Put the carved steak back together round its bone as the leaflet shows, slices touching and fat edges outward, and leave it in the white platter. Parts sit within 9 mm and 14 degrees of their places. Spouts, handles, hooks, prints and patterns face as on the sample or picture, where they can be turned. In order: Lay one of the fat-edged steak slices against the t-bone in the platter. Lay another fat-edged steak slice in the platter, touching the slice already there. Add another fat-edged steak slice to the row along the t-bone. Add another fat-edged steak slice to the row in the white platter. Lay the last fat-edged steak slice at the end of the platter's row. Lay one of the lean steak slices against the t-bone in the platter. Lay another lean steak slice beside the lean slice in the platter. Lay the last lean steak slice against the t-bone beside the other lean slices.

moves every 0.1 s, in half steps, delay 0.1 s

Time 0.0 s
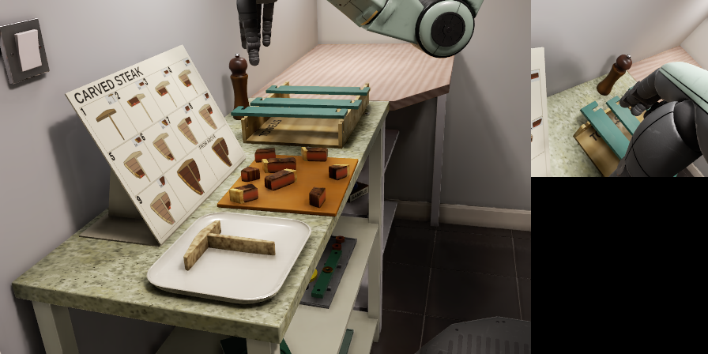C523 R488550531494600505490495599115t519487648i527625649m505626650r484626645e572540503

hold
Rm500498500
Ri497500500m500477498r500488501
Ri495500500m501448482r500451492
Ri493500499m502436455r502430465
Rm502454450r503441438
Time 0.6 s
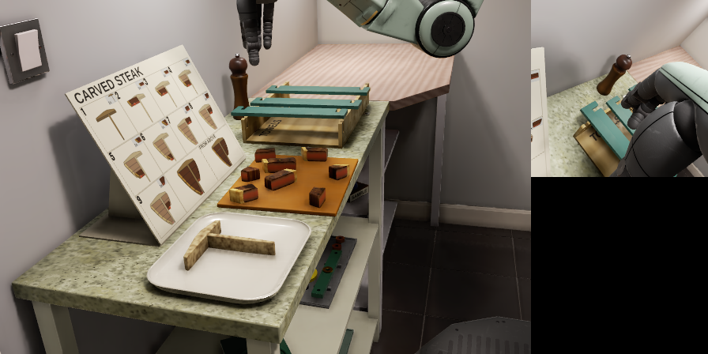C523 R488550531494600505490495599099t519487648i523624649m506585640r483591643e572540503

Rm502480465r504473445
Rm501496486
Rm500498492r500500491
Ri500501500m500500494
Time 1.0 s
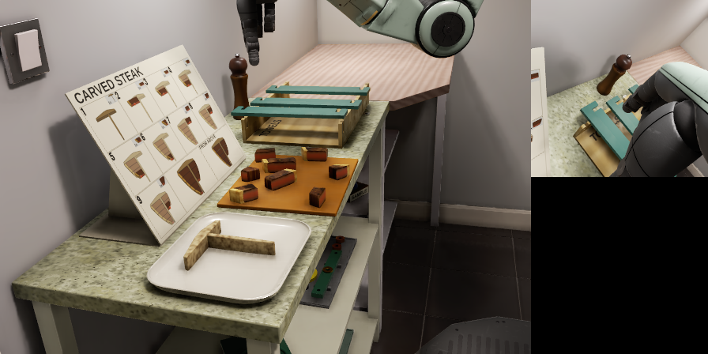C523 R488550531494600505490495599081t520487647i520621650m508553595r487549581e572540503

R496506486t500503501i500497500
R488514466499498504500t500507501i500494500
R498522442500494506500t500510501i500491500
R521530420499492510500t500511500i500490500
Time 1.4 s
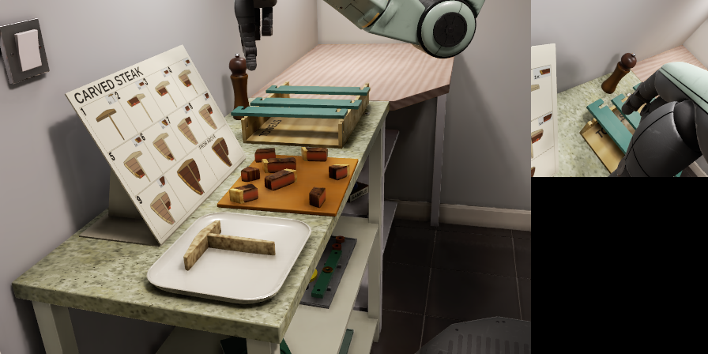C523 R486552526492600504489495599073t520492649i520616650m508553590r487548580e572540502

R544534416496490511500t500510500i500490500
R563534420495490513500t500510500i500489500
R577530429494488517500t500511500i500490500
R585528436494486517500t500511500i500489500
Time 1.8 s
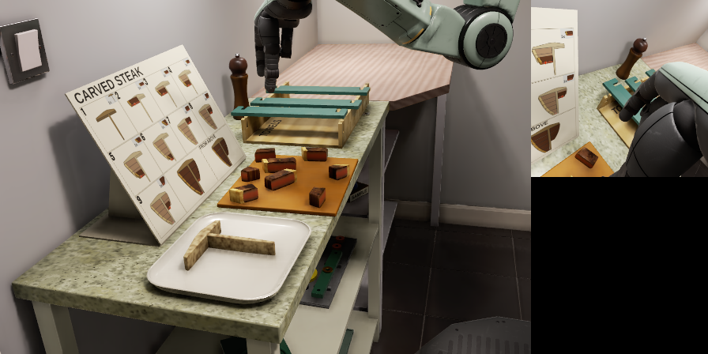C523 R497559508482598502482495598053t520505649i520602650m508553590r487548580e586545498

R590528442494484519500t500511500i500489500
R592526447491484520500t500510500i500495500
R592522453489484520500t500510500i500495500
R589520461489484520500t500501500i500496500
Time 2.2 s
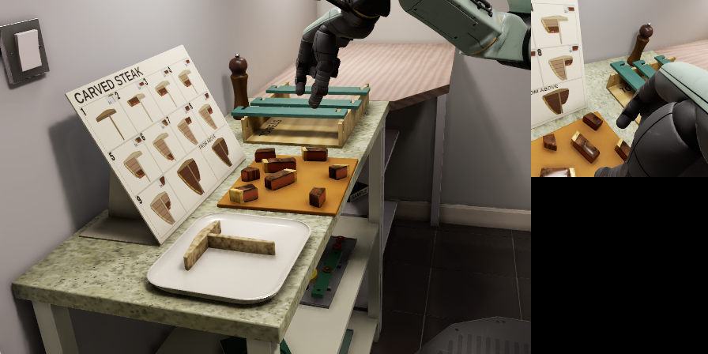C523 R516565495468595494472496596035t520519649i520592650m508553590r487548580e612549505

R586520464489484520500i499500500
R581518468490484518500t499500500i500499500
R573516472490484516500t500501500i500498500
R567514476490486516500t500506499i500494499m500500498r500500498
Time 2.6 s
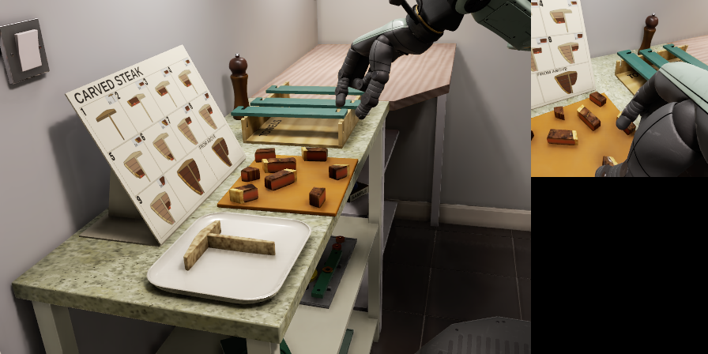C523 R534568486456588484461497592032t519520649i520589650m508553590r487548580e633546522

R557512481491488514500t500502500i499500500m500499500r499500500
R549510485490490509500t500502500m500500501r500500501
R548508485490490509500r500500501
R547508486492490510500t500501500
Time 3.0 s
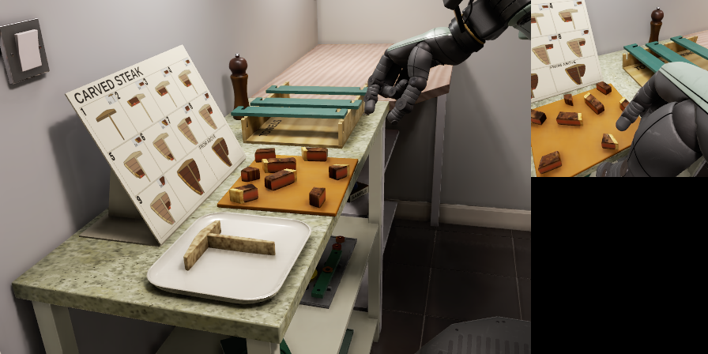C523 R546570482449582474454499589029t520523649i519588650m508552590r486548580e638540541

R542508489493490508500
R537508490494492506500
R537508490496494507500
R535506489496494507500
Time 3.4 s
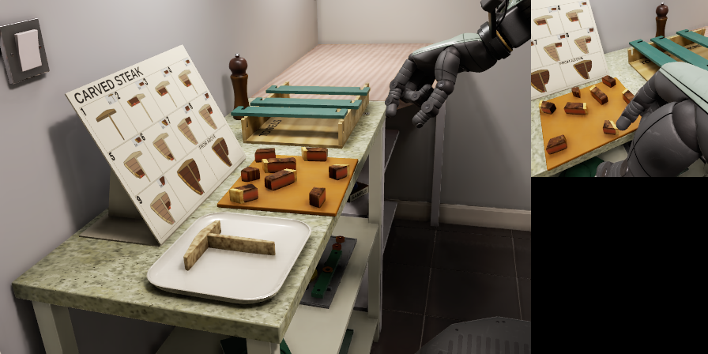C523 R555572479445577467448499586028t520523649i519589650m508553590r487548580e629535555

R535506491494492504500
R535508491494492504500
R534506493496494507500
R530504493496496505500
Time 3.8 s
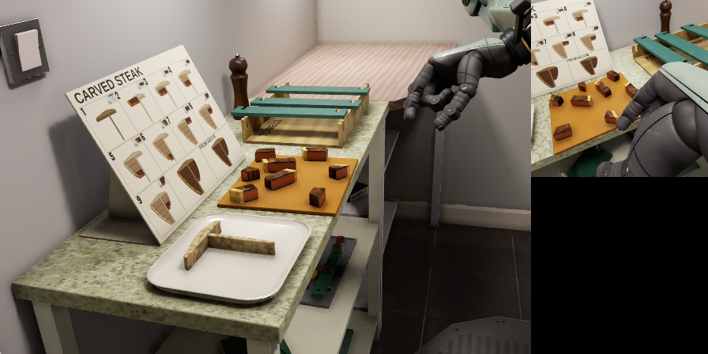C523 R562573477443572461444500583028t520523649i519589650m508553590r487548580e614533561

hold
R505502498
hold
R500500500500498500500
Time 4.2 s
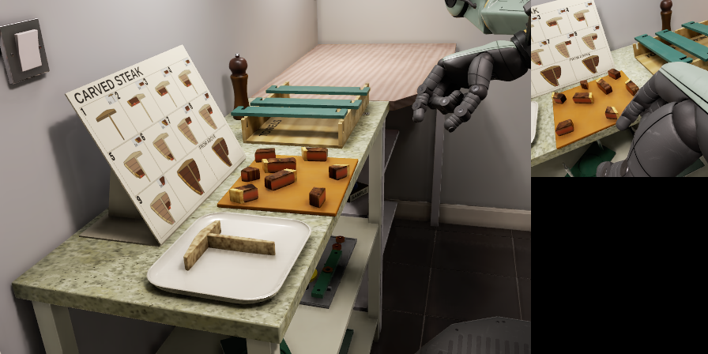C523 R565573476442571460443500582028t520523649i519589650m508553590r487548580e605533560

hold
hold
R482502502500504500500t500502500i500497500
R465504505500508500500i500498500
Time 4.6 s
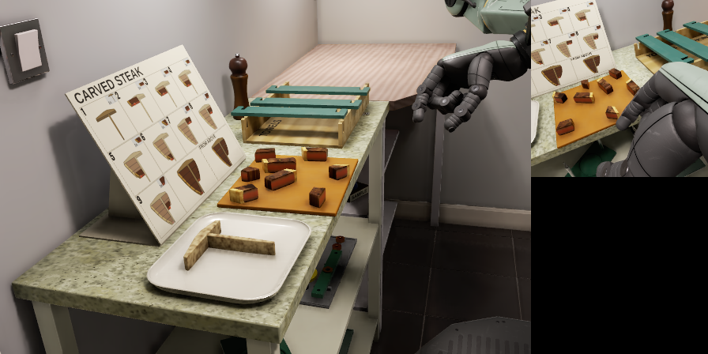C523 R565573476442571459442500582028t520523649i519589650m508553590r487548580e605533561

R459504507500510500500t500506499i501494499m500500498r500500498
R457504509499510502500t500502500i500497500m500500499r500500499
R455506508499512502500t500501500i500497500
R453506507499512502500t500504499i500495499m500500498r500500498
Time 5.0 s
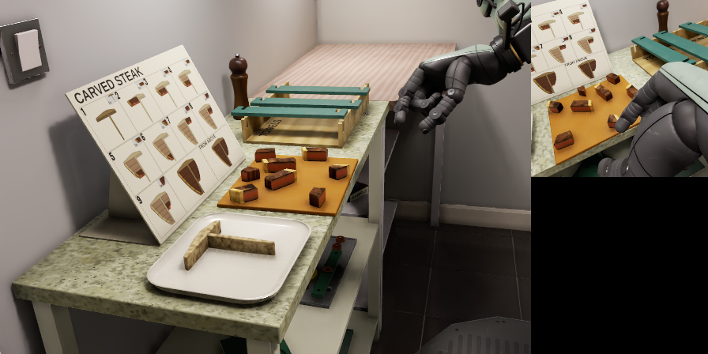C523 R555574478439570464449500586022t520527648i520585650m508552588r487548579e621534559

R451506509499512502500t500499500i500499500m500500501r500500501
R447508514499516504500t500500501i500501500
R444508517499518504500
R439510517499518502500
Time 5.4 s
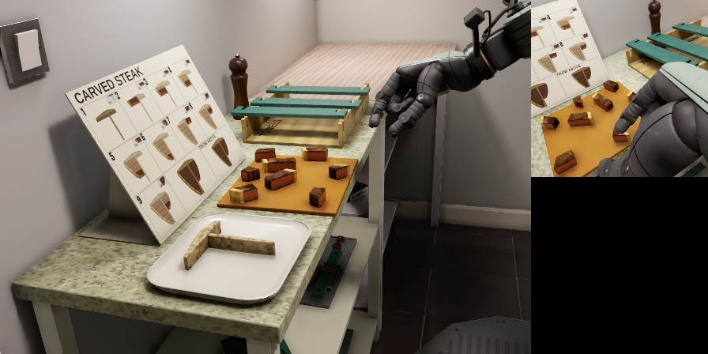C523 R544576481434569470458500591022t520527649i520584650m508552589r487548579e634537550

R434512520500520500500
R428514524501522498500
R425516529501524496500
R422518537503526492500
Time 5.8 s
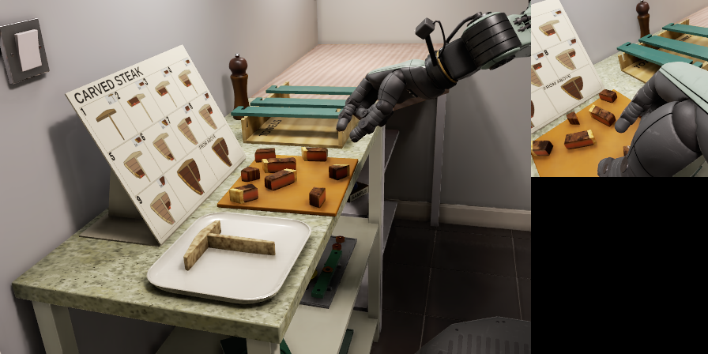C523 R529579486431570480473501596022t520528649i520585650m508552589r487548580e638542534

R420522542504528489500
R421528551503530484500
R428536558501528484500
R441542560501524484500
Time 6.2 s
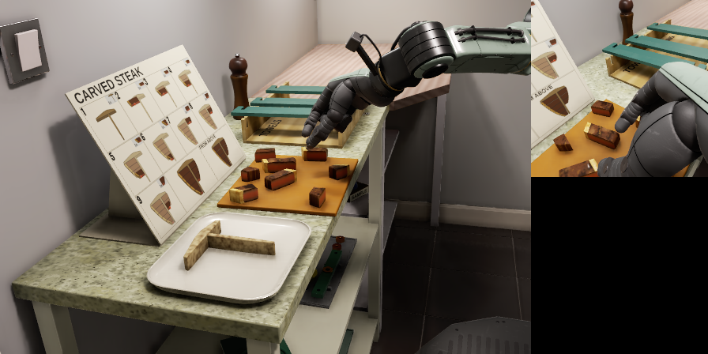C523 R512585497436577495493501600022t520528649i520585650m508552589r487548580e629548516

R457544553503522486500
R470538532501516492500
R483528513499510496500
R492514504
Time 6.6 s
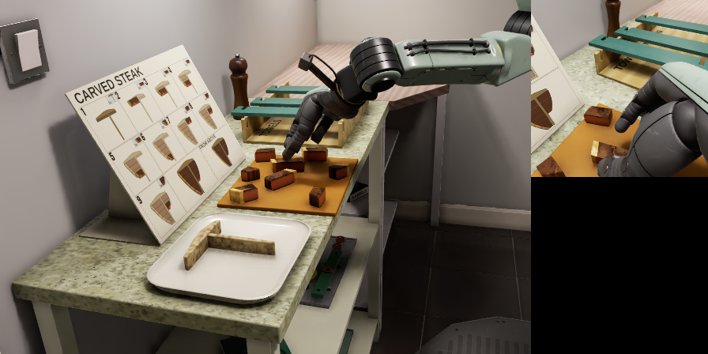C523 R504594506442582503506501600022t520528649i520585650m508552589r487548580e618549507

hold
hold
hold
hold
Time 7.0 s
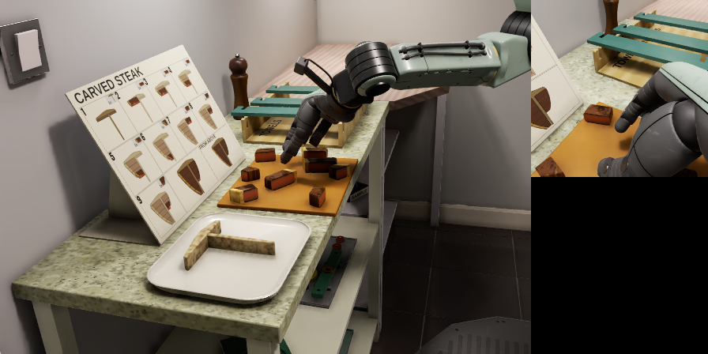C523 R503595507443582504507500600022t520528649i520585650m508552589r487548580e616549507

R503498499
R511486498501500503500t500497499i500503500
R527476496501498504500t500496499i500504500
R551478492500498506500
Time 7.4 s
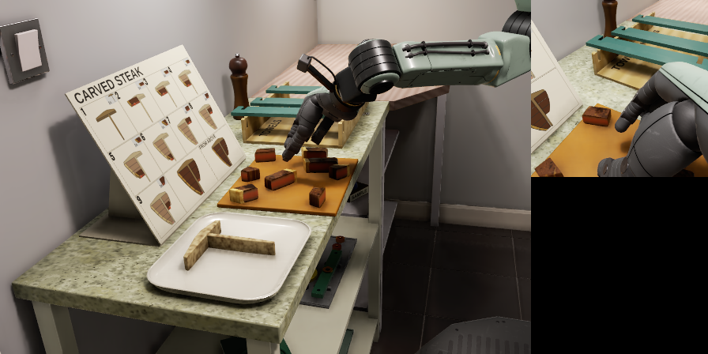C523 R505593506442581504507500600024t520526649i520586650m508552589r487548580e617549507

R572486487501498509500t500498500i499502500
R579500487501498509500
R568514487500498506500
R537524491501498504500
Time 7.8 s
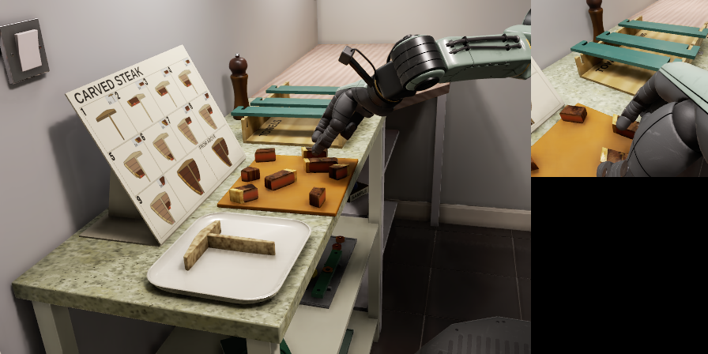C523 R520591504437578504506500600028t519524648i519589650m508552589r487548580e629548514

R508526496
R496518499
hold
hold
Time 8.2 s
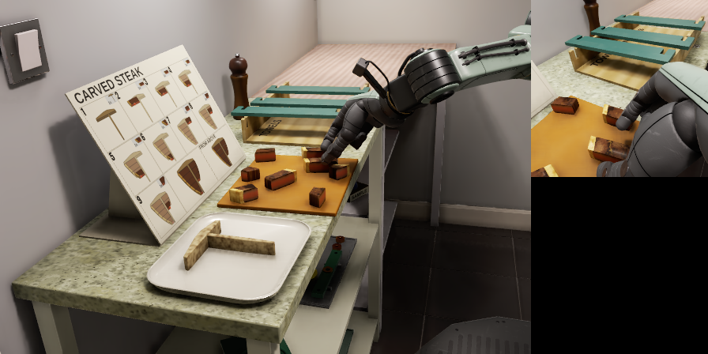C523 R522595503436577504505499600028t519524648i519589650m508552589r487548580e632547518

R500500500499500502500
hold
hold
R490508499501504498500t500502500i500498500
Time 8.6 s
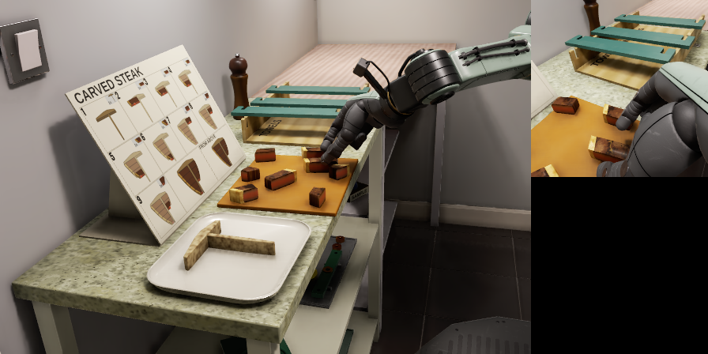C523 R522595503435576503505500600028t519524648i519589650m508552589r487548580e632547518

R481518500501506498500t500506500i500495500
R478522501498506499500t500509500i501492500
R484522503498506499500t500510500i501490500
R491516501t500510500i501489500
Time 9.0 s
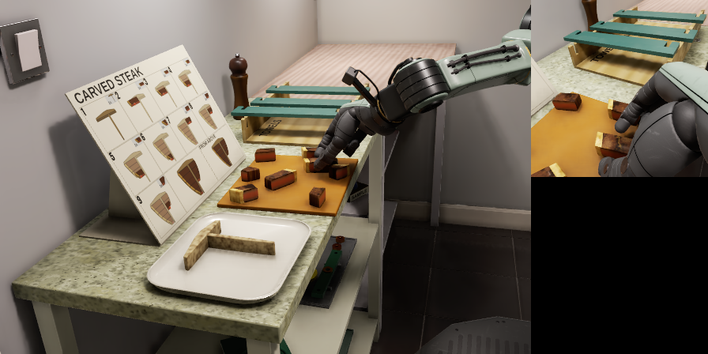C523 R518599503436577506509500600018t520530649i520583650m508552589r487548580e628548515

R498508499t500501500i500498500
R500502500t500505499i501494499m500500497r500500497
Rt499500500i500498500m500500501r500500501
Rt500503500i500497500m500500501r500500501
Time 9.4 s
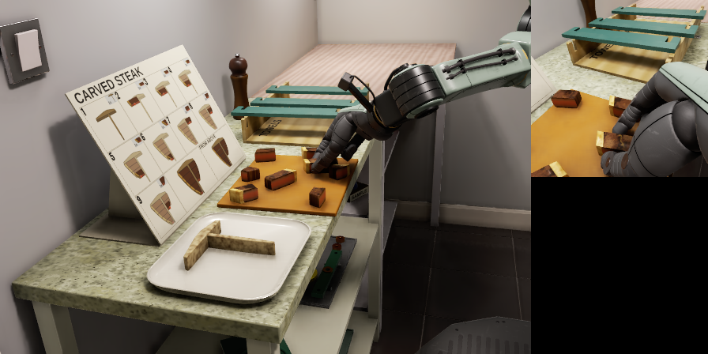C523 R518601503436577506510500599008t520537648i521575650m508552588r487549578e627548513

Rt500499500i499500500
R500496500t501503499i501496499m500500498r500500498
R499478497502498501500t501505498i501494498m500499496r500500496
R495458490504492501500
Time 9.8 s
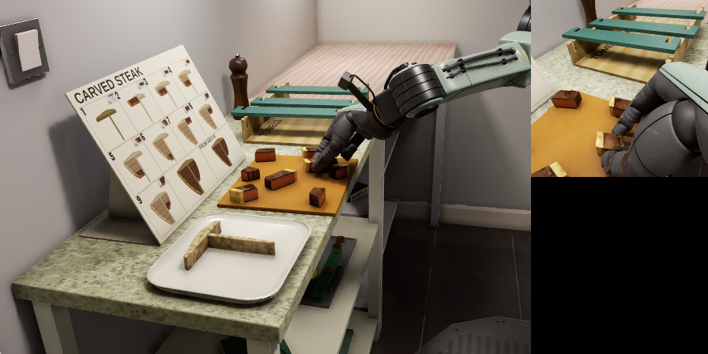C523 R518600503436577506510500600007t520537648i521574650m508552588r487548579e627548513

R485448470506482502500t500506499i500494499m500500496r500500496
R473446449509474505500m500500496r500500497
R463458435511468506500i501495499m500500496r500500497
R461474430511466506500t501507499i501494498m500500496r500501497
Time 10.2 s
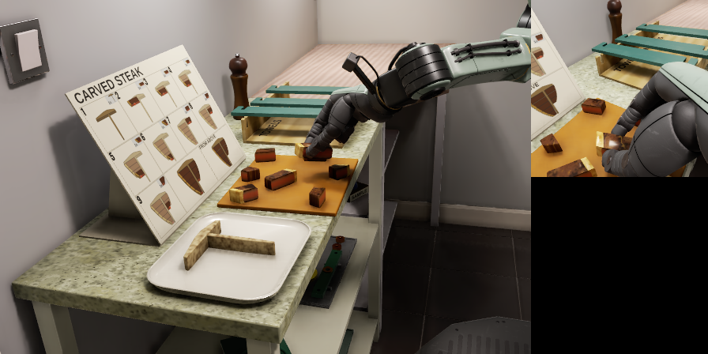C523 R513589495434575500495495600005t519538648i521573650m508552583r487549574e626548514

R461484430510466508500m500500496r500501497
R464490433510466508500
R465494435510466508500m500500497r500501497
R465498435510466508500
